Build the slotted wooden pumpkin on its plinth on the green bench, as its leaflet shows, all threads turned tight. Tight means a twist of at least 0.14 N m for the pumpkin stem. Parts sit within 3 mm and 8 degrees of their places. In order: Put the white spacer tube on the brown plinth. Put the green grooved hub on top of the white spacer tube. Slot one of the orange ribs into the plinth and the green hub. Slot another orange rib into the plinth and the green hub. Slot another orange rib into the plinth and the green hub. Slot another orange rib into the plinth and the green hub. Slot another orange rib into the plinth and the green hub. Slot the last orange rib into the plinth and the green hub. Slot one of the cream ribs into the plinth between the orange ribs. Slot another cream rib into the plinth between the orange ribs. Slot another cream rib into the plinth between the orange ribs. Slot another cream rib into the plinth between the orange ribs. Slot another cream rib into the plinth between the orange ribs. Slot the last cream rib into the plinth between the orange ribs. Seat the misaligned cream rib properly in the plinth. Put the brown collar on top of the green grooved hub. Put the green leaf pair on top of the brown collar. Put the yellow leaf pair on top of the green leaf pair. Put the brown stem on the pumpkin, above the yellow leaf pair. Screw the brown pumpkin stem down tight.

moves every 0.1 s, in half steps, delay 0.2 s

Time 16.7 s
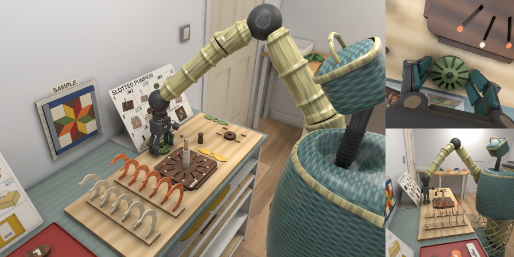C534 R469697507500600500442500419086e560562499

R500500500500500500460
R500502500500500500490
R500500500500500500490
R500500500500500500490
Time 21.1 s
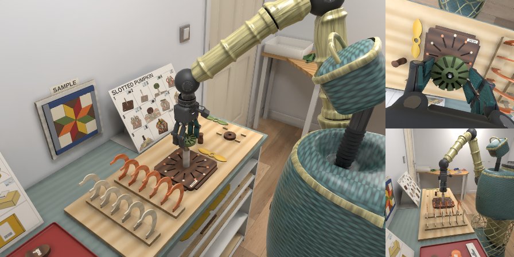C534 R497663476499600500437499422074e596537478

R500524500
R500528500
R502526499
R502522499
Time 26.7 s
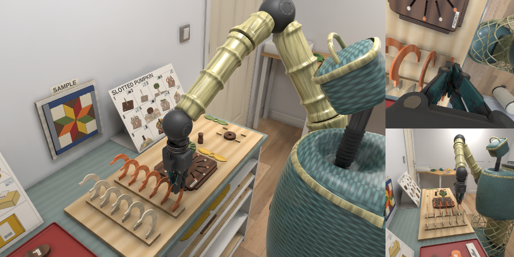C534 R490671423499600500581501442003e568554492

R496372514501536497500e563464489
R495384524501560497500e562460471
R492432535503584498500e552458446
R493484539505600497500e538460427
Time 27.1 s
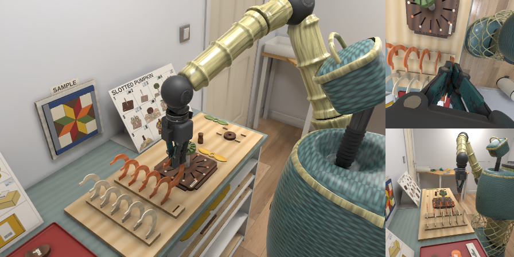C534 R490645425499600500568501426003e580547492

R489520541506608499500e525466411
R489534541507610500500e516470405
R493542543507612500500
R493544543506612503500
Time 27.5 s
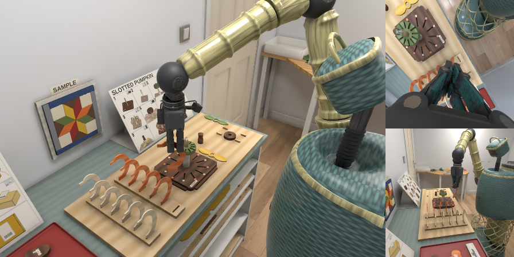C534 R488642434502600503498503400003e589539477

R491546544508610502500
R491544544508608502500
R491542540509600504500e476506400
R493538536509592504500e477510428
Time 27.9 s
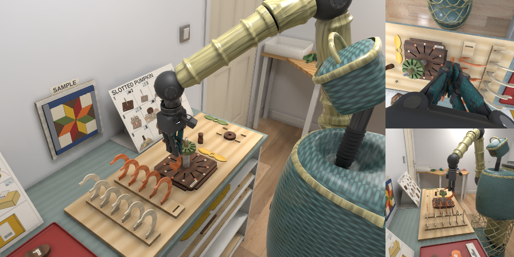C534 R487652444504600505423507436003e589535455

R495536535507590505500e473510462
R493536536508592507500e472510500
R493538536508588507500e471510510
R495536531507578505500e473510513
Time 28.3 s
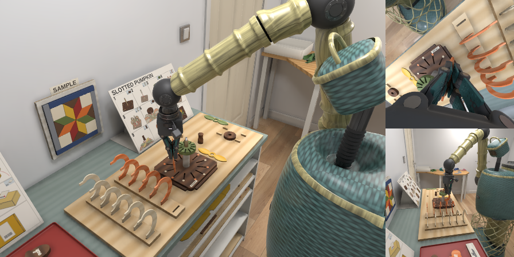C534 R485660452505600508400505504003e583537439

R494528522506562503500e478508522
R496522514504538502500e484506521
R500514507501518502500e491504517
R501508502e497502518
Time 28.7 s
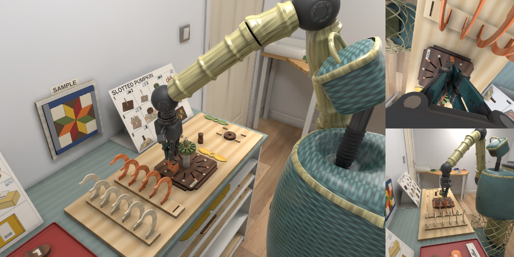C534 R484667458507599509416501554003e577539443

R500504500e499502519
R500502500e500500512
Re500500504
hold
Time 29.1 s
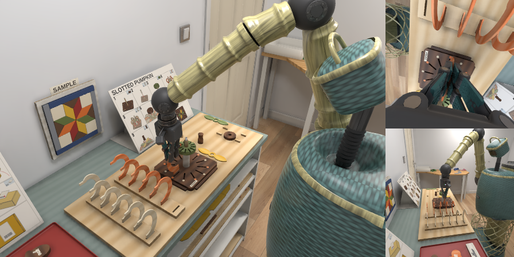C534 R484669459507599509419500558003e575540447

hold
R500504500502500499500e498500508
R503510501e497502518
R502514499e494502522
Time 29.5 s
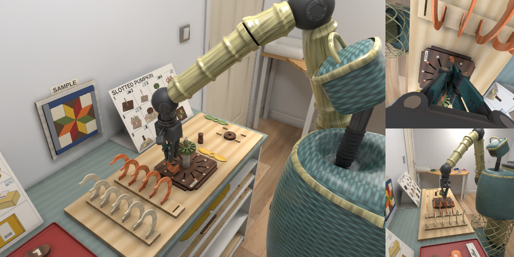C534 R484669459507599510419500558003e575540448

R500512500e495504524
R499506498e499502526
R498502497499500503500e501502530
R500502500496500505500e507500540
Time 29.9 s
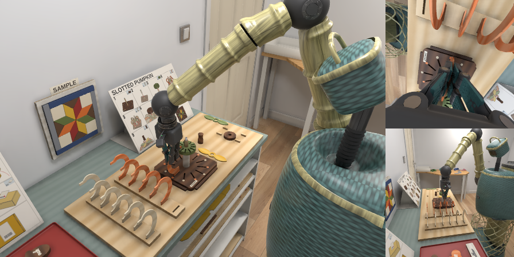C534 R484672459507599510419500558003e574541452

R506506506491500505500e511500551
R508510509488500507500e515500554
R507510512489500509500e518500550
R505506509492500507500
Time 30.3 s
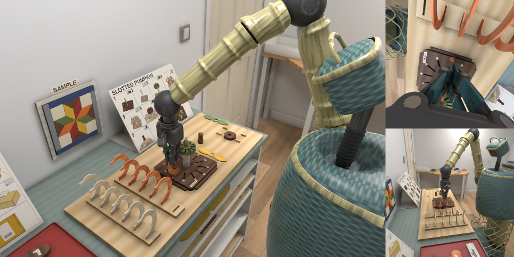C534 R484673459504600506419500558003e575541460

R503504505495500503500
R501504502
R501502502
hold
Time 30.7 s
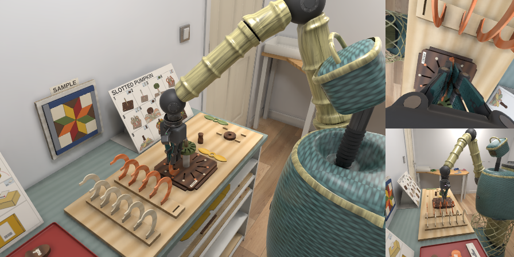C534 R485674461500600500419500558003e578541468

R500502500500500500500
R500502500500500500510
R500502500500500500508
hold
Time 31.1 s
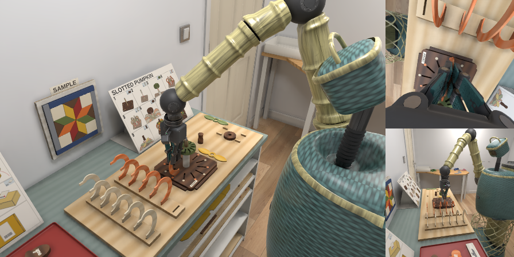C534 R485674461500600500419500558003e578541469

hold
hold
hold
R500474500
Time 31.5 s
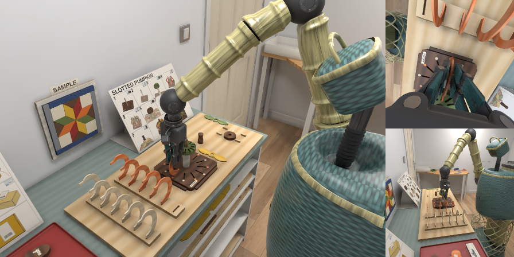C534 R485674461500600500419500558014e578541469

R500444500500498500508
R501420497500494500500e544484504
R500416493500486500510e545486513
R497440488500464500500e529496529
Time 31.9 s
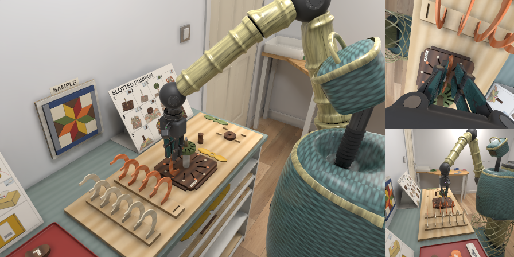C534 R485666461500600500418500557022e582540469

R495472480500442500500e509508548
R493494472500420500500e493520567
R493504467500404500500e481528578
R493506465500396500500e476536581
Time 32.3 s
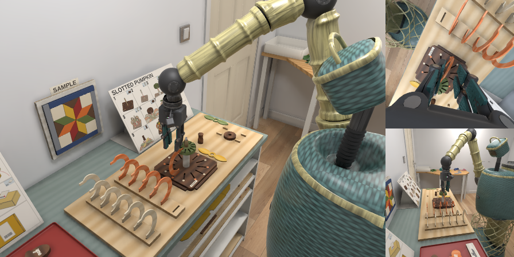C534 R485655457499600500404499527028e588539475

R494506462500392500500e472542579
R494506462500392500500e467544575
R492506463500392500500e462548571
R493508465500394500500e460550563
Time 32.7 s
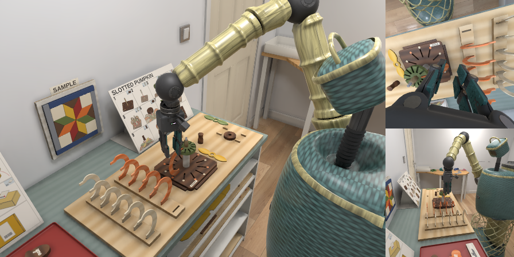C534 R483657449499600500414500449028e583546492

R495508464500394500500e457554557
R494508462500394500500e456554551
R492508463500392500500e455556545
R493508465500394500500e454556541
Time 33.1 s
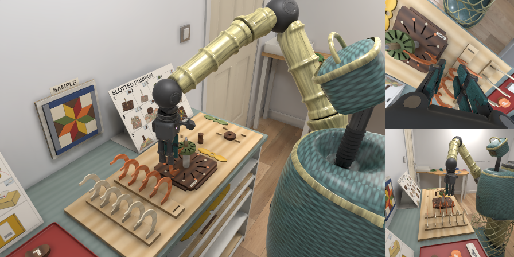C534 R482658441499600501479501402028e575557506

R495506464500396500500e455556533
R495506468500406500500e458550527
R496510473500422500500e463544519
R498524480499448498500
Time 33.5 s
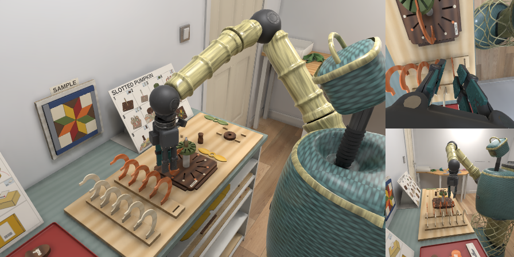C534 R481659434499600501556501417028e565569514

R498542489499470498494
R500554496498486501500
R499558498498496501494e481522504
R500544500e483518503
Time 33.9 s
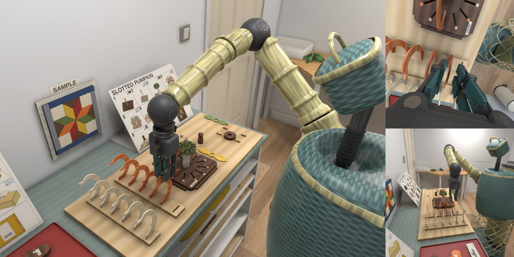C534 R480666430500600500581500442023e557577517

R500526500500502500482e491508501
R502510499e497502499
Re500502500
hold
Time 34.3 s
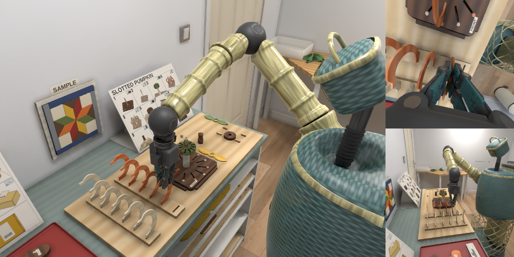C534 R480675430500600500581500442003e554580518

hold
hold
R500488500
R500472500
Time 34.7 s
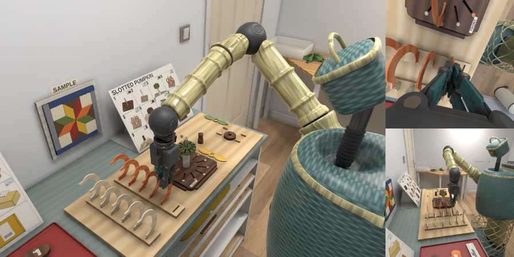C534 R480675430500600500581500442003e554581518

R504458502501508502500
R510454508503522501500e529472497
R522468522503550501500e541460495
R532488535504578502500e556444488
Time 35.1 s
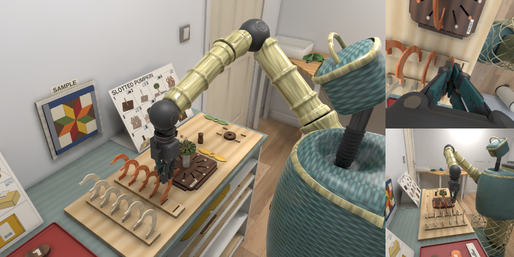C534 R480668431499600500578501438003e557578517

R543498542505596504500e568436481
R547502544503604505500e573432471
R546504547503610505500e577428462
R547502549504610507500e576430451
